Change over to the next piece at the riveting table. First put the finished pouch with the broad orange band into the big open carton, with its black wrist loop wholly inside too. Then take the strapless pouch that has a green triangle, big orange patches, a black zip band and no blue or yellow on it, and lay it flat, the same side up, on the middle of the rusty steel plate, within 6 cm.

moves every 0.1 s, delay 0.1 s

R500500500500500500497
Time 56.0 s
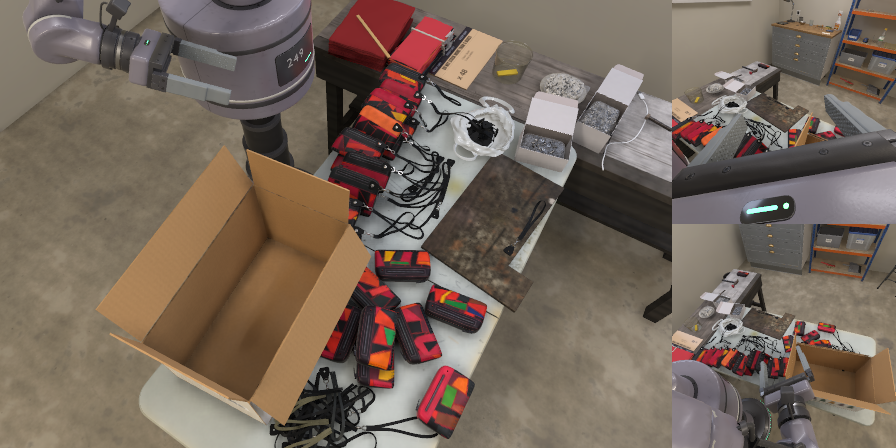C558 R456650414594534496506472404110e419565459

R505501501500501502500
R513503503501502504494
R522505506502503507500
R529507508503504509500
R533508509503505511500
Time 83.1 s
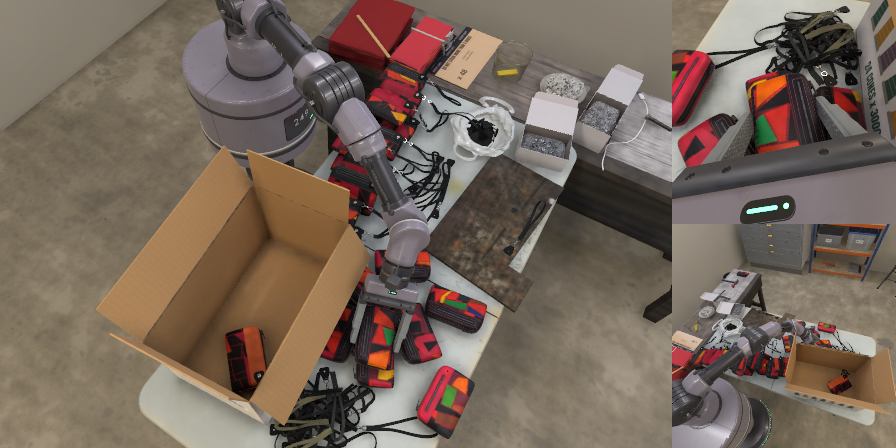C558 R519771336474571434403480516087e499680437

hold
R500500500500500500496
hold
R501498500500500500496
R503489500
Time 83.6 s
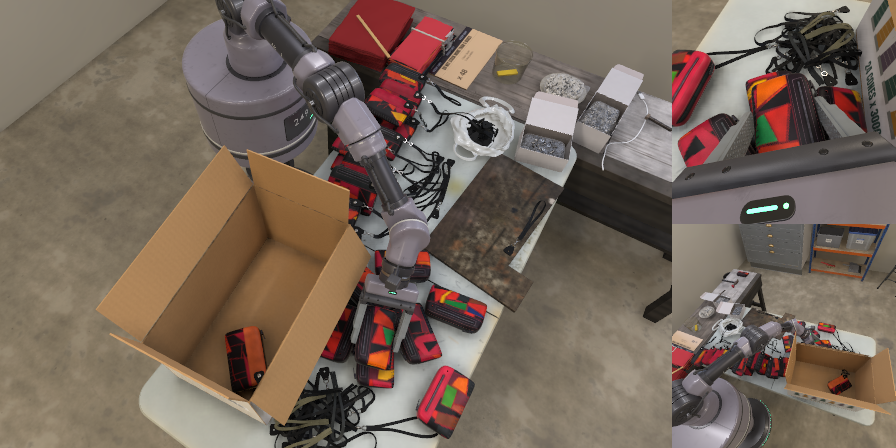C558 R519771336474571434403480516084e499680437

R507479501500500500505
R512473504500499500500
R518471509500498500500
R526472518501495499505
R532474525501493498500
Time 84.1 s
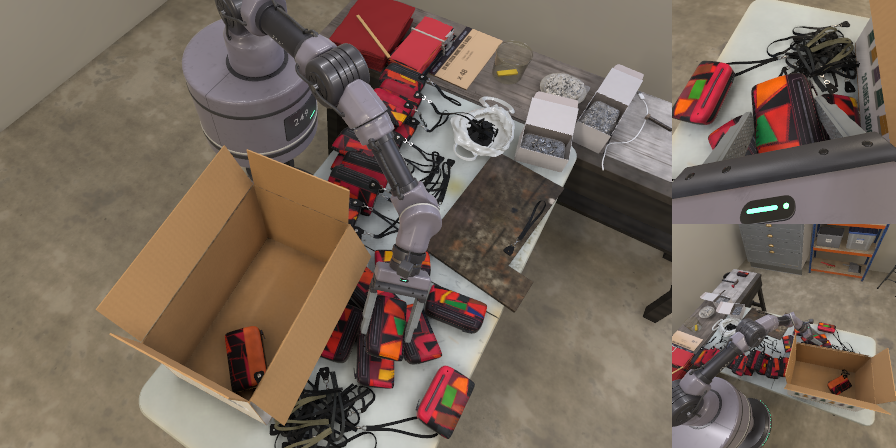C558 R528758340478571433403481512085e502667440

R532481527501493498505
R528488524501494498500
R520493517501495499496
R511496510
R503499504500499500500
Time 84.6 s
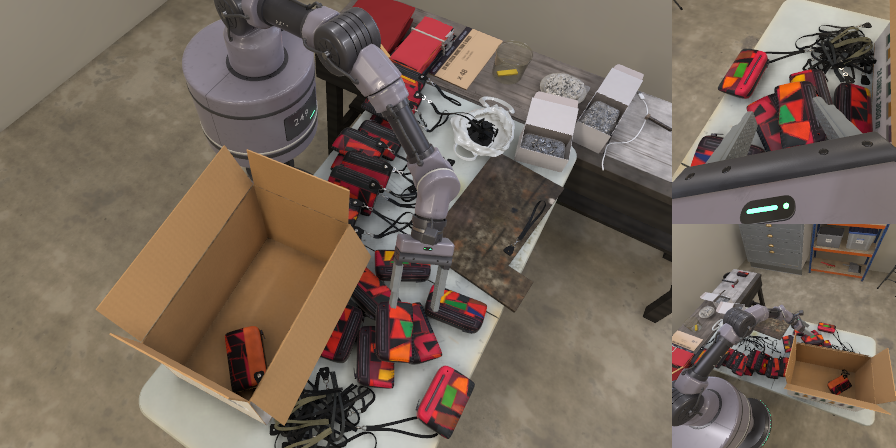C558 R540751351486572432401483502080e506656446

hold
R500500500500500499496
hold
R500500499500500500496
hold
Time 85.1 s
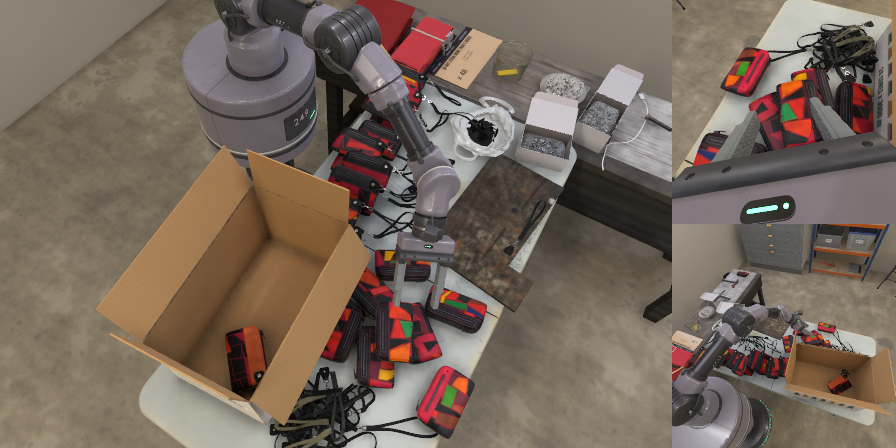C558 R540751351487572431401484502068e505656446

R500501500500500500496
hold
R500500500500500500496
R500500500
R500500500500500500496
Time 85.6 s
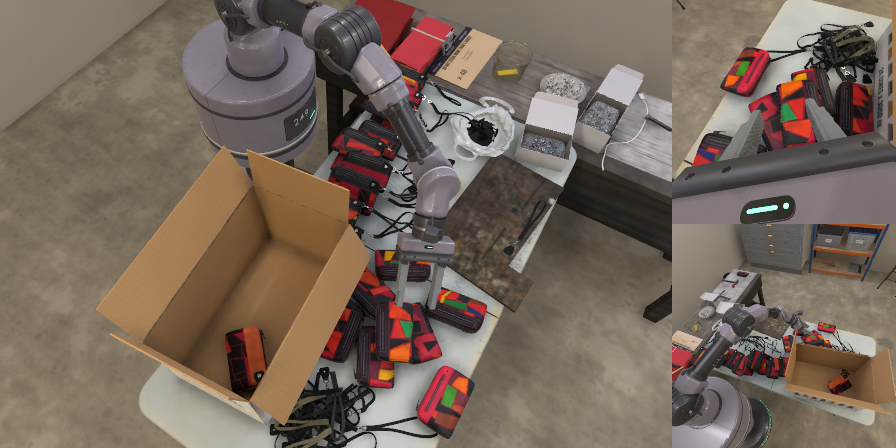C558 R540751351487572431401484502060e506656446

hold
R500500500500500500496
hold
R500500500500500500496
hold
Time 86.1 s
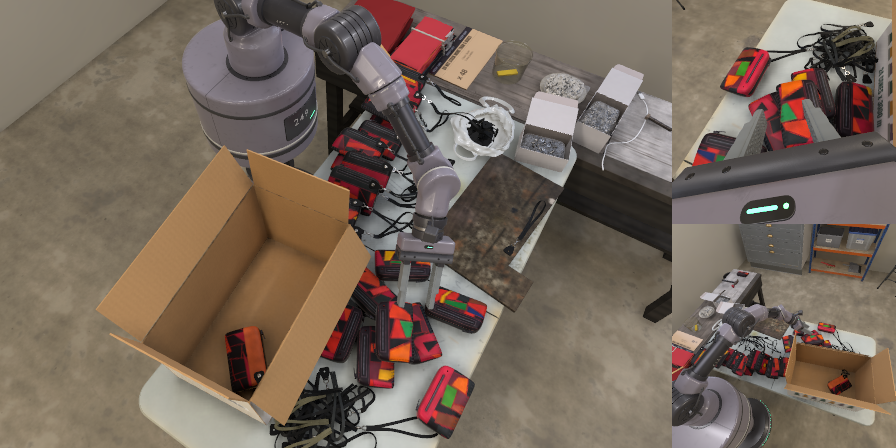C558 R540751351487572431401484502048e506656446

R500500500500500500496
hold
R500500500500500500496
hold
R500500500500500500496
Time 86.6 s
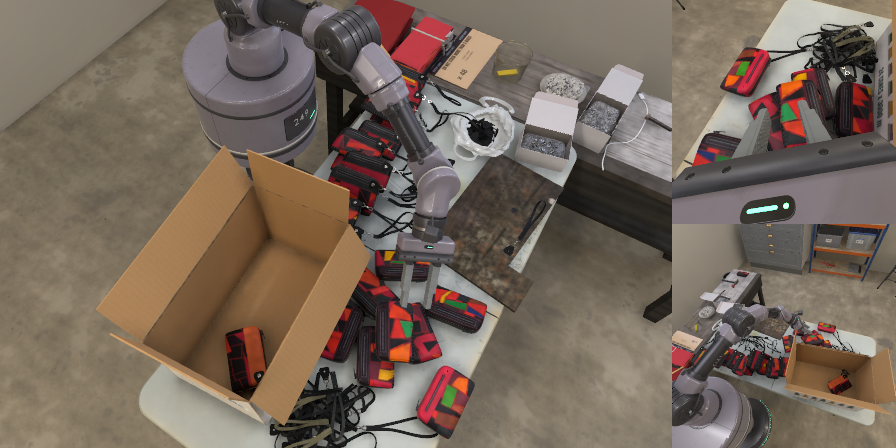C558 R540751351487572431401484502040e506656446

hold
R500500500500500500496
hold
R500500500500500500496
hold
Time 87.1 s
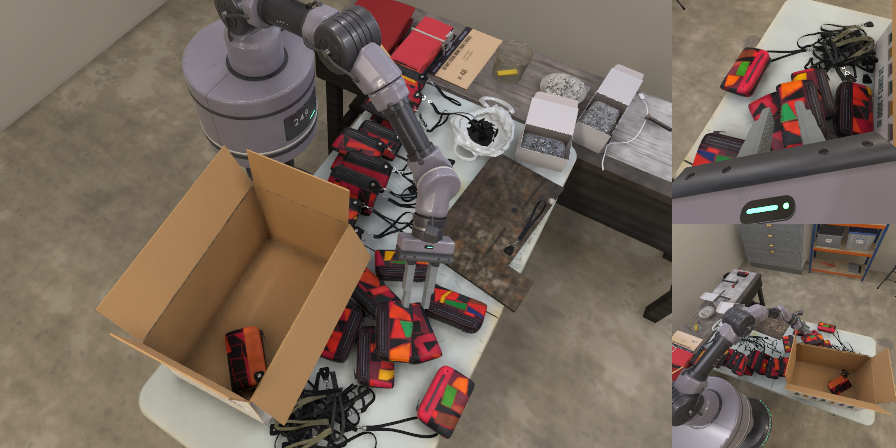C558 R540751351487572431401484502028e506656446

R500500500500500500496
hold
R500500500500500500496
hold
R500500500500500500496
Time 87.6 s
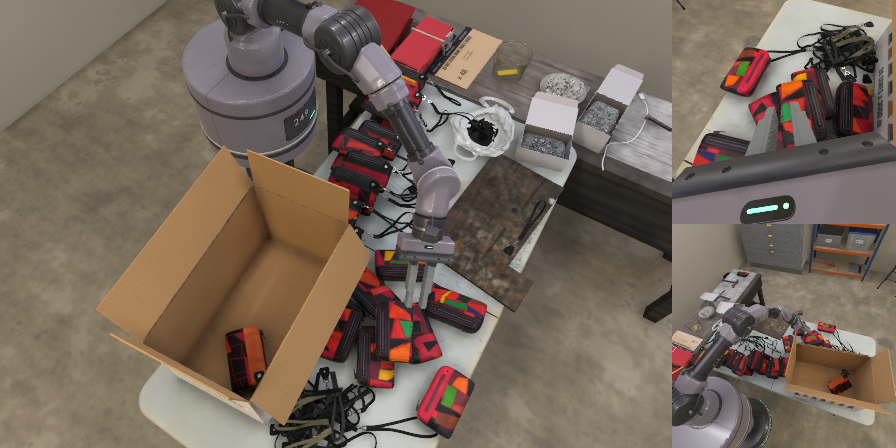C558 R540751351487572431401484502020e506656446

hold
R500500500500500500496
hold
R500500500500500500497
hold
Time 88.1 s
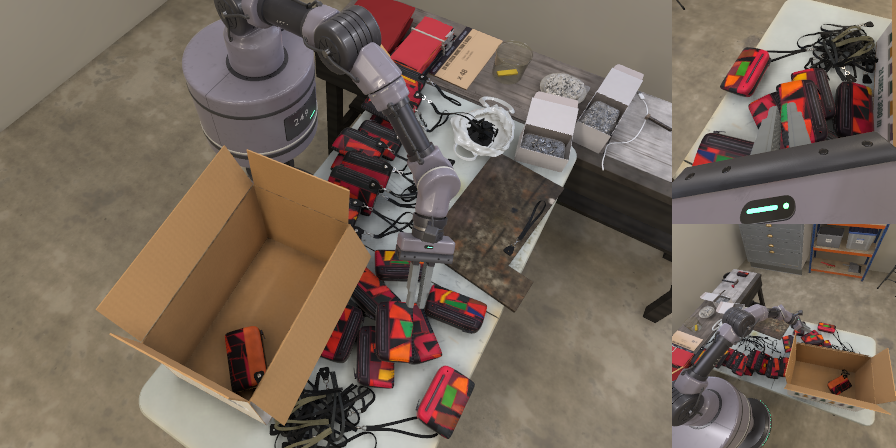C558 R540751351487572431401484502008e506656446

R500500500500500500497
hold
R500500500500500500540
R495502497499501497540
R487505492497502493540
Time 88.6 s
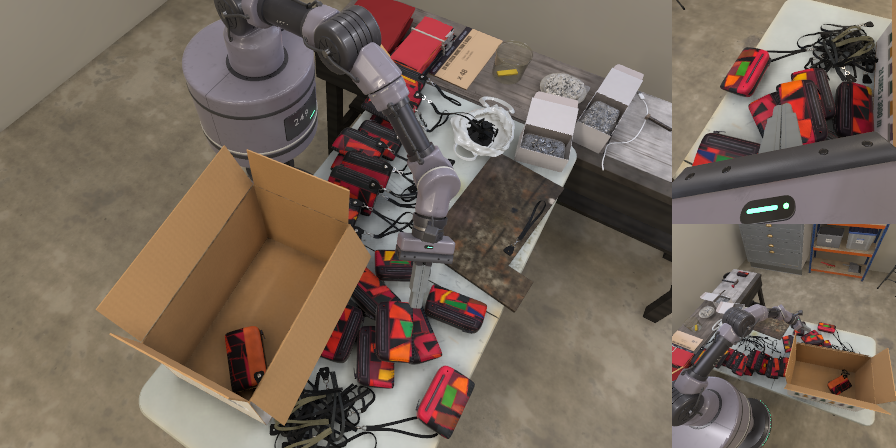C558 R540751351487571431401485502000e506656446

R484506490496502492540
R487505492497501493540
R492503496499501495540
R497501498500501498535
hold
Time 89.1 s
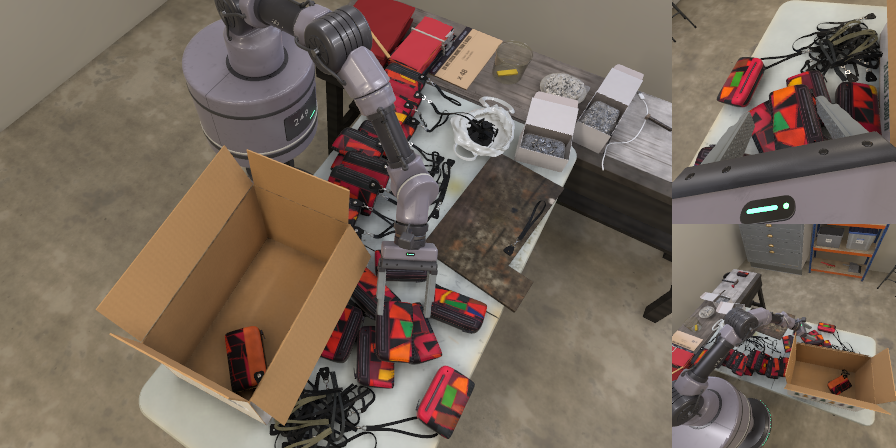C558 R534753347493570428400496506098e501653443

hold
R499502499
R497510495
R495519491501499499500
R494526488
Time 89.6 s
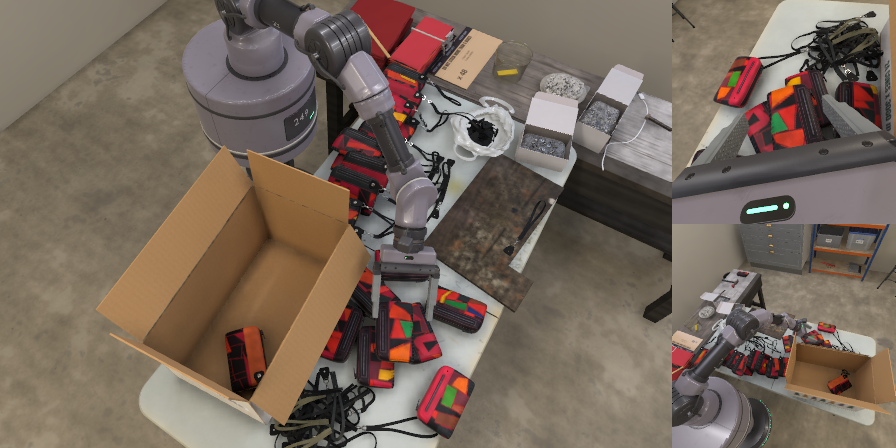C558 R533758345494570429400497505104e501657441

R494528489501500499500
R496524493
R498518498
R500515501
R501512501
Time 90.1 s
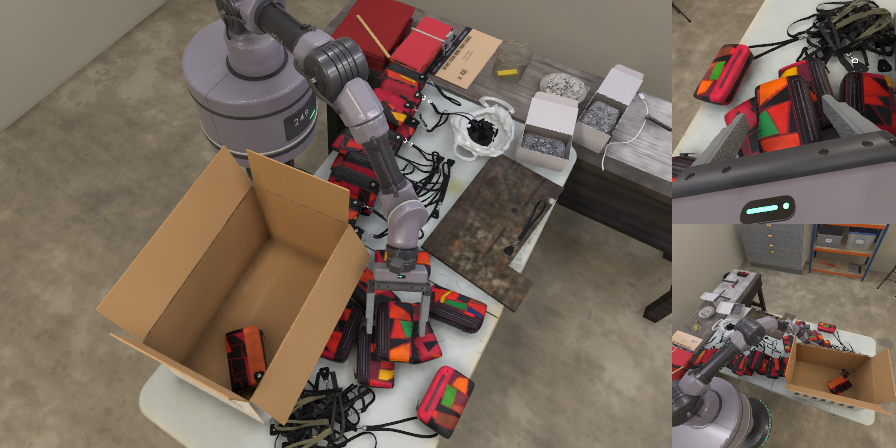C558 R531769342494571430400497506104e500667438

R500508500
hold
hold
R500500500500500500496
hold
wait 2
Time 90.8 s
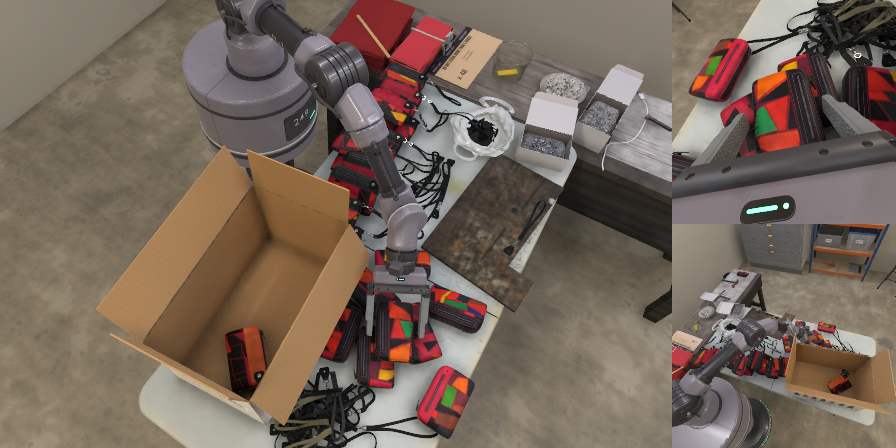C558 R531772342494571430400497505100e500670438

R500500500500500500496
hold
R500500500500500500496
hold
R500500500500500500496
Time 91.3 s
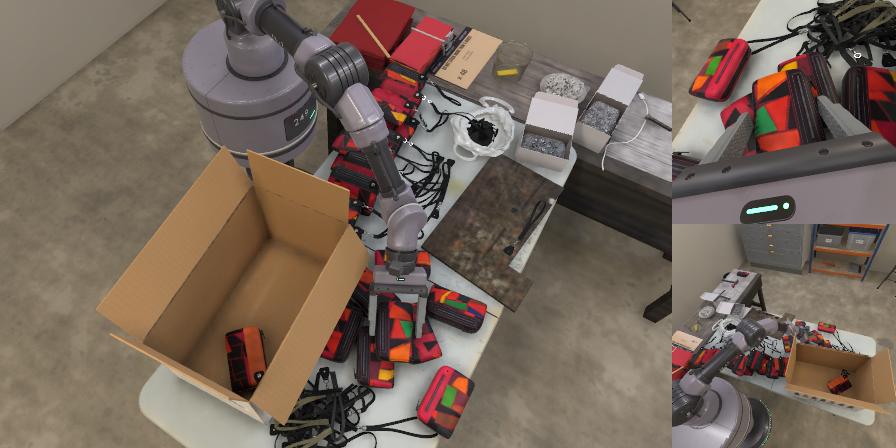C558 R531772342494571430400497505092e500670438

hold
R500500500500500500496
hold
R500500500500500500496
hold
R500498500500500500496
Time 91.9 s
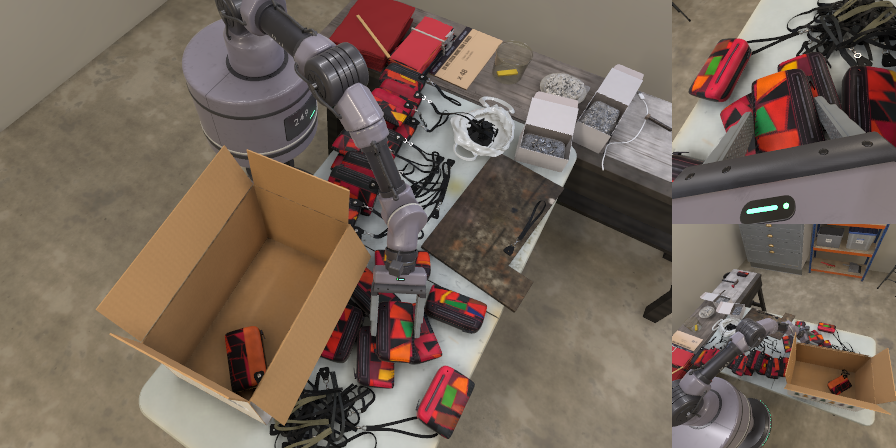C558 R531772342494571430400497505084e500670438

R500488501
R502477502500499500505
R506471506
R512470512500498500500
R522471522500495501500
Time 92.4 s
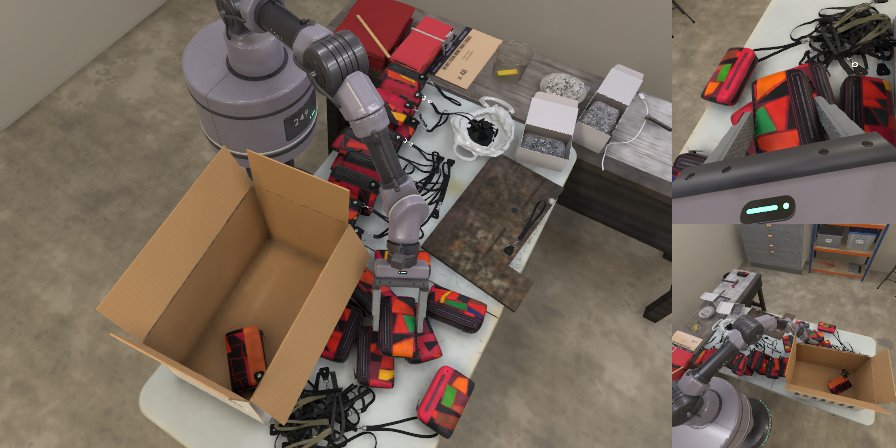C558 R532763343495571429400498504084e500662440

R530475530500493501500
R530482531500493501500
R527488527500493501500
R519493519500495500500
R511497512500497500500
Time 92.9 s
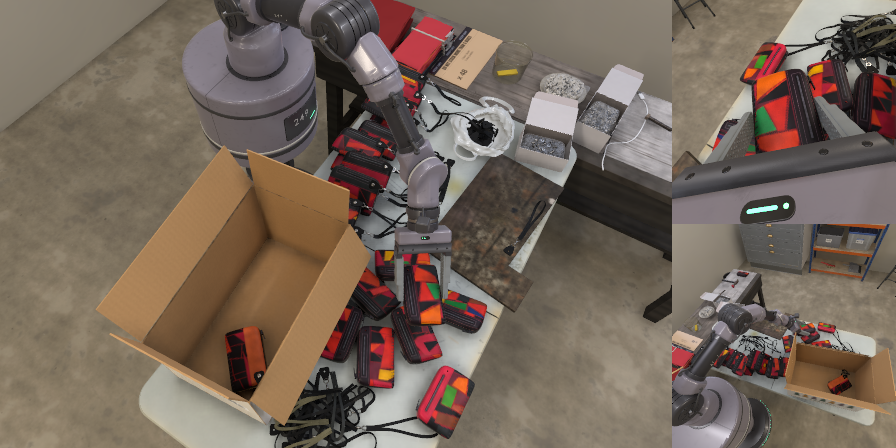C558 R546751357502570428400496493084e505649448

R505499505
hold
R501500500
hold
R502500502500499500500
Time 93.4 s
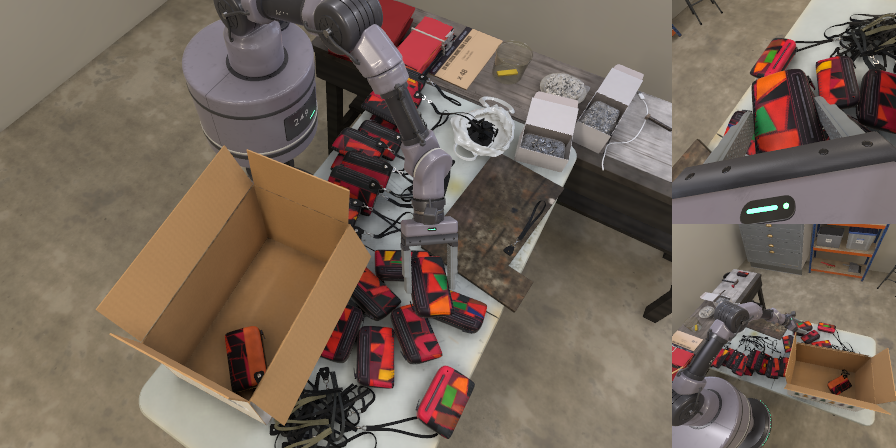C558 R549750360504570429401496490084e506648450

R509499509500497500500
R518497518500495500500
R527496529499493500500
R533496536499491500500
R536497540499490500500
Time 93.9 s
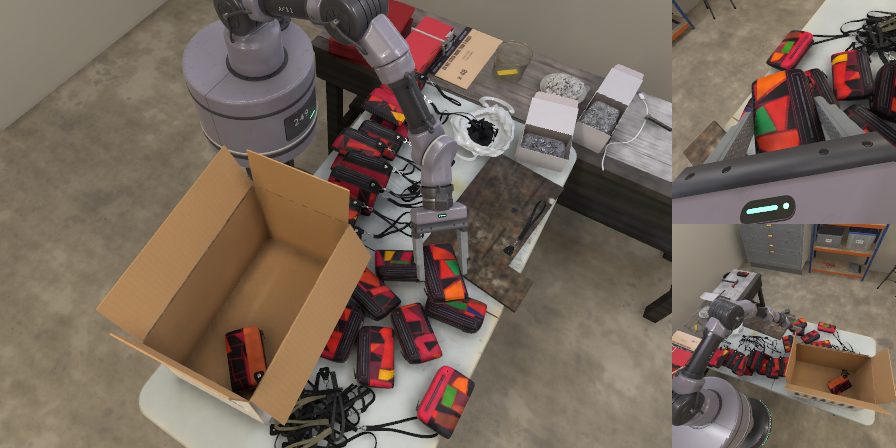C558 R558749370511569428402496481084e509645454

R537498541500489500500
R537499541500489500500
R536500542499489500500
R536502542499489500500
R536505542499489500500
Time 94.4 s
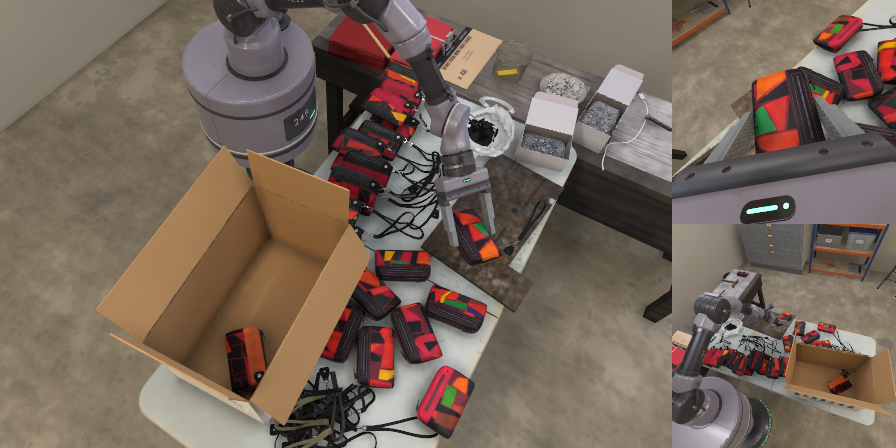C558 R580749394525568431408494461084e517643468

R535509541499489499500
R534514541500489499500
R531522538500490500500
R528529534500491500500
R522535528500492500500
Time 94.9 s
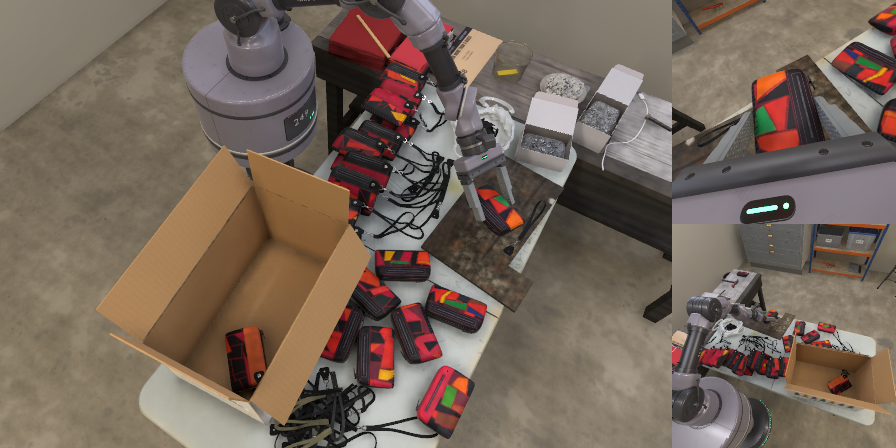C558 R597757414537567435416494446084e524648476

R515537521500494500500
R508532512
R503525504
R501520500
R500516500500499500500
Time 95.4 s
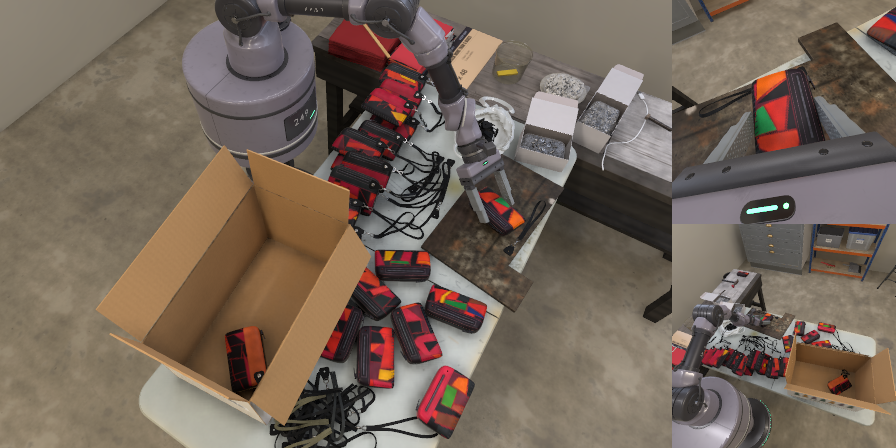C558 R603773422541567438420493440084e530662480

R499509500
hold
R500500499
hold
R500500499500500500522
